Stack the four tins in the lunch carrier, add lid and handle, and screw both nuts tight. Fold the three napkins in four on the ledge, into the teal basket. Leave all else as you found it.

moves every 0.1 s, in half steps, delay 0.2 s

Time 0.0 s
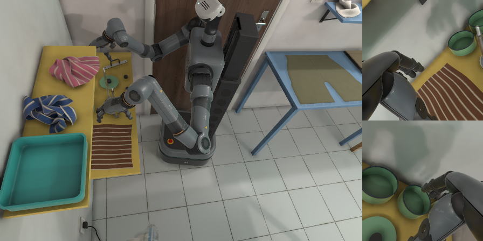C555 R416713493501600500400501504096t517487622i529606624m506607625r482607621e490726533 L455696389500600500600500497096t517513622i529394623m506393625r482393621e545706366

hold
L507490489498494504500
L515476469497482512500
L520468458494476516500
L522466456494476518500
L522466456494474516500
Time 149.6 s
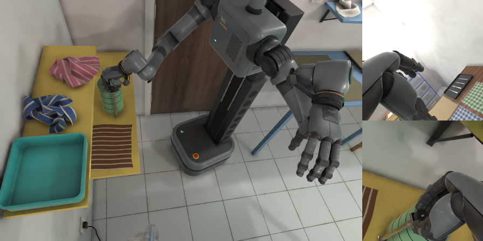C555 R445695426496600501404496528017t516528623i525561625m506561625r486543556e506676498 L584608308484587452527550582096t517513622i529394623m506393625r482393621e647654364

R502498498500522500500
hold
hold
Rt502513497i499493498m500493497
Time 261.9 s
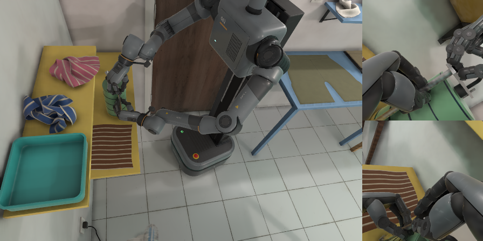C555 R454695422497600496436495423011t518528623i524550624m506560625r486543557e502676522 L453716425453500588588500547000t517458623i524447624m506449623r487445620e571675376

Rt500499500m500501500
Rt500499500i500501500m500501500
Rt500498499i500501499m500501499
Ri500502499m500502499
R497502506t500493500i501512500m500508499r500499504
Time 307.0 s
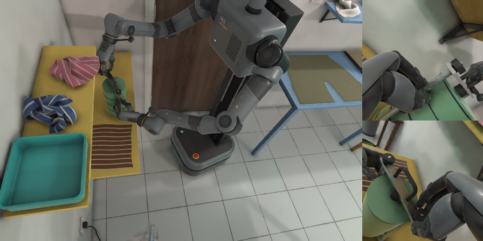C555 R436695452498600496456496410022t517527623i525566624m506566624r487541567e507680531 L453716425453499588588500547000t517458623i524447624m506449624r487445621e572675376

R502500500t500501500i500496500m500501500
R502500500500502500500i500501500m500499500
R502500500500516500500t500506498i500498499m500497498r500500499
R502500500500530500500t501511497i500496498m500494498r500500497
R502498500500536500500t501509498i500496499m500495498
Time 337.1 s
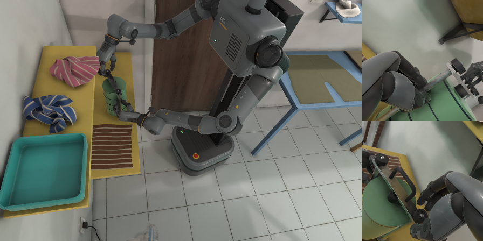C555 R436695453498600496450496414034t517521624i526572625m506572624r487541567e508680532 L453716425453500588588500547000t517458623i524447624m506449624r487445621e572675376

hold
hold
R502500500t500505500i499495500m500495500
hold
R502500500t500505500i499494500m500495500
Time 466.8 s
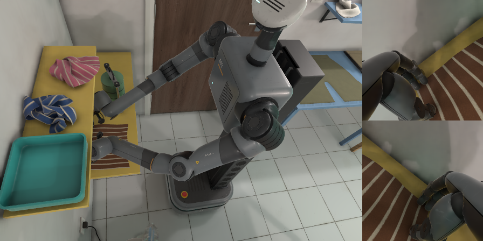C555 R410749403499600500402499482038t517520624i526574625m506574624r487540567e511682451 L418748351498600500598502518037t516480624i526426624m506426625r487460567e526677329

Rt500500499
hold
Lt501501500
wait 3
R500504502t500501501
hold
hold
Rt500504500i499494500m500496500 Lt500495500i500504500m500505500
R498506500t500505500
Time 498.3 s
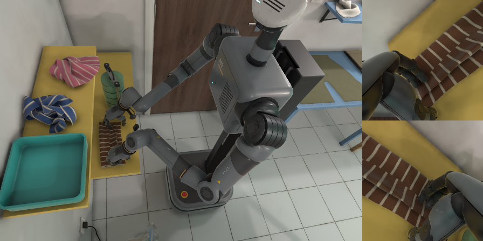C555 R449748410511599502402511482048t517515624i526579625m506579625r487540567e536692472 L461748362511599502598488518048t517485624i527421624m506421625r487459566e554691314

R512506503 L512504501m500501500
R512506501 L510504501i500501501
hold
R504504500i500499500 L502502500
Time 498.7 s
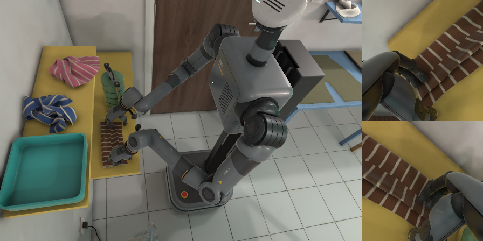C555 R451748410511599502402511482047t517515624i526579624m506578625r487540567e538692473 L463748363511599502598488518048t517485624i526421624m506421624r487459566e556692314

hold
hold
R500494500e493496505 L498492500
R496484500i500500501 L494482499
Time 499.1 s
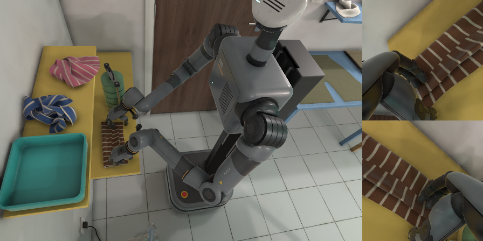C555 R452748410511599502402511482047t517515624i526578624m506578625r487540567e538692473 L463747363512599502598488518047t517485624i526421625m506421624r487459566e556692314

R480482498 L476480498
R466486499 L462488496
R458490496 L456492496
R458494496 L458494496
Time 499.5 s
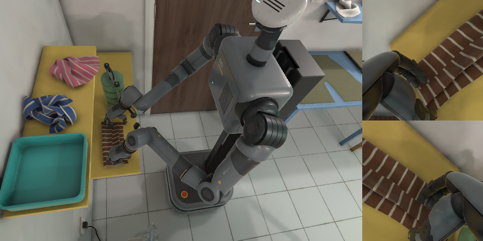C555 R448745410512599502402512482047t517515624i526578625m506578625r487540567e534691473 L459744362512599502598488518047t517485624i526422625m506422625r487459566e552691314

R470504495i500500499 L466504497
R482514496 L478514498
R492520499 L490520497
R496520500 L498520500e498498498
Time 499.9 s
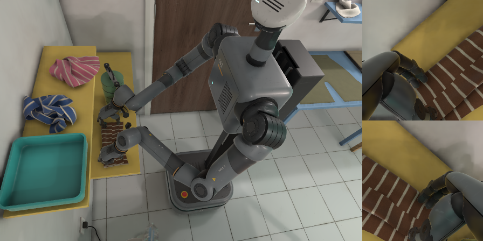C555 R441746409512599502402513482047t517515624i526578625m506578625r487540567e529690469 L452745361512599502598487518047t517485624i526422625m506422625r487459566e547689317

R500514500 L502514500
Rm500501500
hold
hold
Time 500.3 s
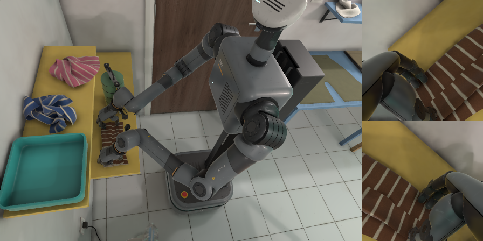C555 R441748409512599502402512482047t517515624i526578624m506577624r487540567e529690469 L452748361512599502598488518047t517485624i526422625m506422624r487459566e546689317

R514504501 L510504501i500500499
R526504505i500501501 L522504502
R532504505m500501501 L530504503
R533506507 L532502505
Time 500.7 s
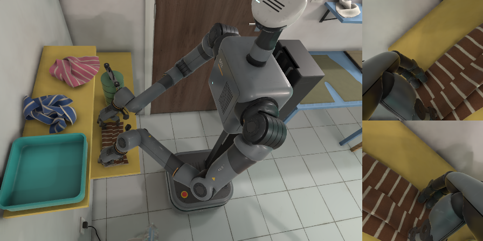C555 R443748409511599502402511482048t517515624i526579625m506579624r487540567e531691470 L453748361512599502598488518047t517485624i526422624m506422624r487459566e548689316

R531506507 L530502505
R532506505 L528504505i500500501
R532506505i500499500 L528504505
R533506507m500499500 L530502505
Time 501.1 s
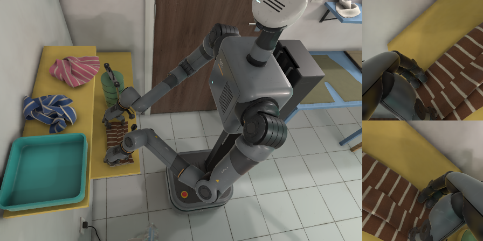C555 R449748410511599501402511482048t517515624i526579625m506579625r487540567e536692472 L460748363511599502598488518047t517485624i526422624m506422624r487459566e553691315

R533506507 L530504503
R534506505i500498500 L528504503
R532506505i500498499 L528504505
R532506505e519498516 L530504505
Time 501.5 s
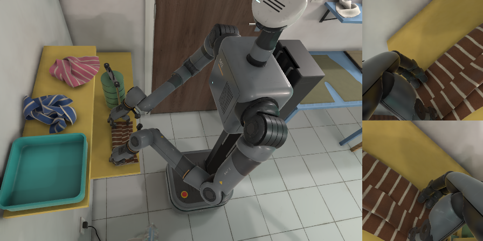C555 R455748411511599501402511482048t517515624i526579625m506579625r487540567e540692474 L465748363511599502598489518047t517485624i526421625m506422624r487459566e556692314

R533506507 L530504503
R533506507 L530504503
R533506507i500501500 L530504505
R534506505 L530504505e517500492
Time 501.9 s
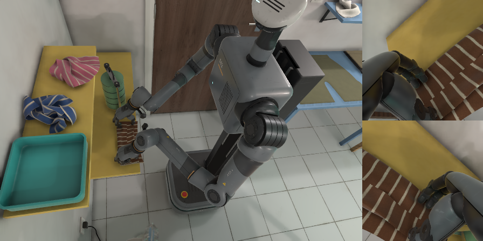C555 R462748413511599502402511482047t517515624i526577624m506578625r487540567e546692478 L471748365511599502598489518047t517485624i526421625m506422624r487459566e562693313

R534506505 L530504505i500501500
R532506505 L530504505i500501499
R522506504 L520504502
hold
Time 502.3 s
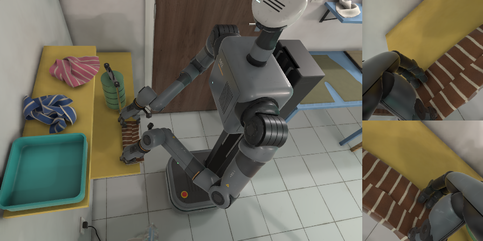C555 R468748414511599502402511482047t517515624i526578624m506578624r487540567e551692480 L477748366511599502598488518047t517485624i526422625m506422624r487459566e566694311

Lm500499501
hold
Li500499501
hold
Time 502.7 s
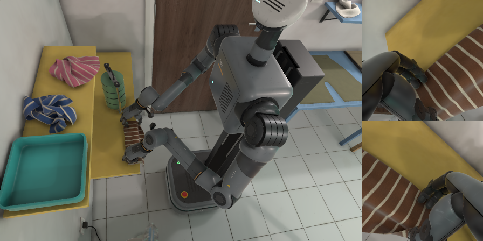C555 R469748414511599502402511482047t517515624i526578624m506578624r487540567e552692481 L478748366512599502598488518046t517485624i526422624m506422624r487459566e567694311

Ri500501501
hold
hold
hold
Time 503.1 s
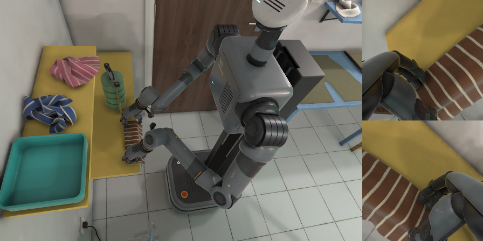C555 R469748414511599502402511482047t517515624i526578625m506578625r487540567e552692481 L479748366512599502598488518047t517485624i526422625m506422625r487459566e567694311

hold
hold
hold
hold
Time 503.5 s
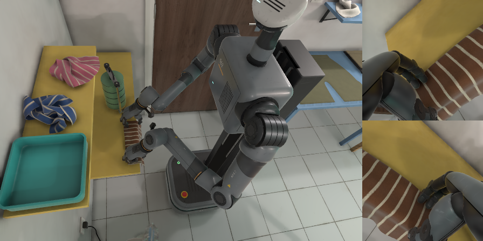C555 R469748414511599501402511482047t517515624i526578625m506578625r487540567e552692481 L479748366512599502598488518047t517485624i526422625m506422625r487459566e567694311

Ri500502500
hold
Rm500501500 Li500499499m500498500
hold
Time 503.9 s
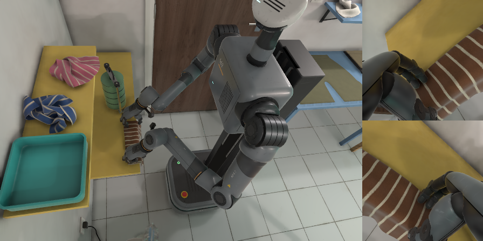C555 R469748414511599501402511482047t517515624i526578625m506578625r487540567e552692481 L479748366512599502598488518047t517485624i526422625m506422625r487459566e567694311

hold
Ri500502500
Li500500501
hold
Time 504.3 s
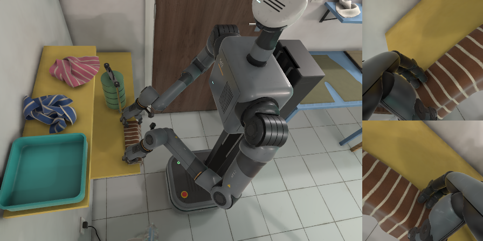C555 R469748414511599501402511482047t517515624i526578625m506579624r487540567e552692481 L479748366512599502598488518047t517485624i526421624m506421624r487459566e567694311

hold
Ri500502500
Lm500499501
hold
hold
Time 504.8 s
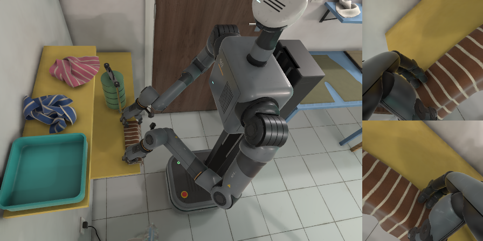C555 R469748414511599502402511482047t517515624i526578625m506579624r487540567e552692481 L479748366512599502598488518047t517485624i526422625m506421624r487459566e567694311

Rm500500501
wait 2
Ri500501500
L498504500
R494506499 L490504497
R484506498 L482504496
R478506498 L476504496
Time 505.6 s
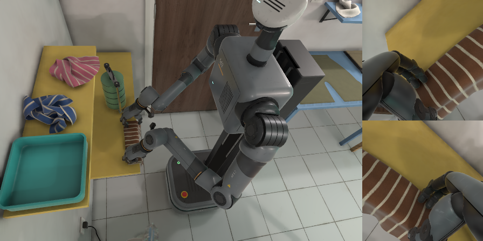C555 R469748414511599502402511482047t517515624i526579625m506578625r487540567e551692480 L478748366512599502598488518047t517485624i526422625m506422625r487459566e566694311

R476506498 L474504495
R476506498m500503501 L474504495i500498500
R476506498 L476504496
R478506498 L477504494
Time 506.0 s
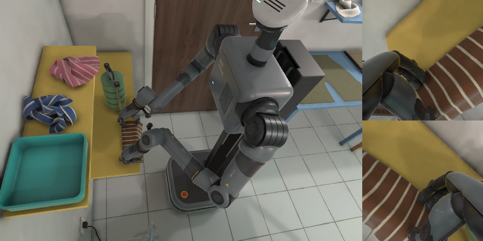C555 R464748413511599502402511482046t517515624i526578624m506576624r487540567e547692479 L474748365512599502598488518046t517485624i526423625m506422625r487459566e563693312

R478506496m500504501 L477504494m500497500
R476506498 L474504495
R476504498m500505501 L474504495
R476506498 L476504496
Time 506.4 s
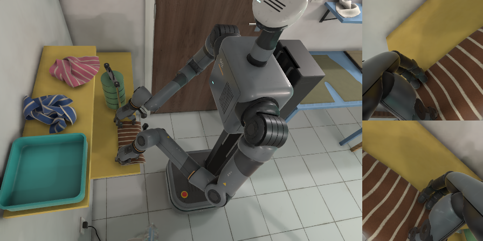C555 R460748412511599502402511482046t517515624i526578624m506577625r487540567e544692477 L469748364512599502598488518047t517485624i526422625m506422624r487459566e559693313

R476506498 L476504496i500498500
R476504498i500501501 L476504496
R476504498m500505501 L475504493
R476506498 L475502493
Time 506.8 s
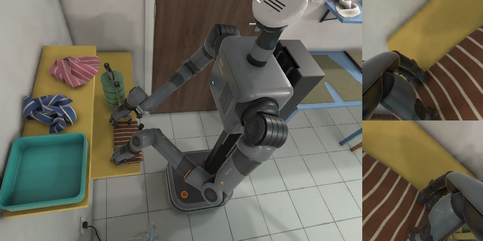C555 R455748412511599502402511482047t517515624i526579624m506578625r487540567e540692475 L465748363512599502598488518047t517485624i526422625m506421624r487459566e556692314

R478506498m500503500 L476502496
R486506499 L484502496m500499501
hold
Ri500502500
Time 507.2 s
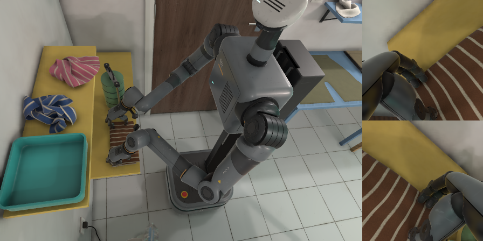C555 R451748411511599502402511482048t517515624i526578625m506580625r487540567e537692473 L460748362512599502598488518048t517485624i526421625m506421624r487459566e554691315

hold
R500504502m500501501 Li500501500
R500496502 L498488500e497496492
R500486502i500502499m500500501 L500472500500502500500
R504478500i500500499m500499500 L499468506500510502500m500501500
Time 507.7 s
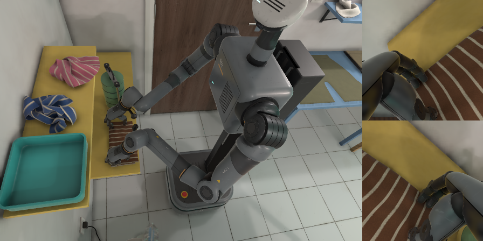C555 R450748411511599502402511482048t517515624i526579625m506580625r487540567e537692473 L460747362512599502598488518048t517485624i526421625m506421625r487459566e553691314

R510476501500500502500i500499500m500498499 L503474512502522504500
R518478504500500504500m500498499 L503480514502528504500
R523482506499500506500 L501482514500530504500
R526484505499500506500e524498520 L501482514500530504500
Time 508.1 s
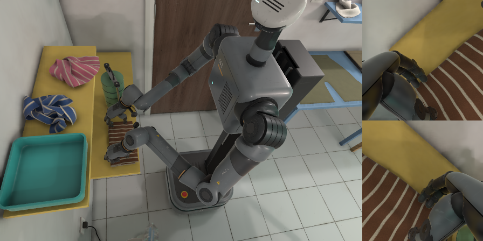C555 R451743411511599502402511482048t517515624i526579625m506580625r487540567e538692475 L460742363510599501599490507048t517485624i526421625m506421625r487459566e553689311

R528484505499500506500 L501482514501528506500
R527484507499500506500 L501482514501528506500
R528484505499500506500 L503482514502530504500
R528484505499500506500 L502490516502530502500
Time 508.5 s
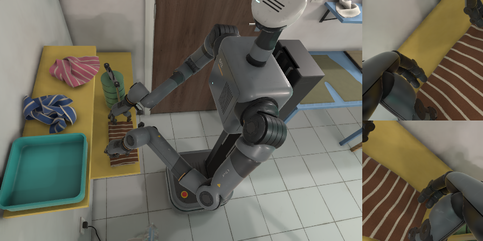C555 R457740412506600501402506482048t517515624i526579625m506579624r487540567e544691479 L460738367506600499599494485047t517485624i526421625m506421625r487459566e552687307

R525484507499500506500 L500496518502530502500
R525486507497500506500 L500500520502530502500
R527488507497498508500 L500500520502530502500
R529488509499496508500 L500498520502532502500
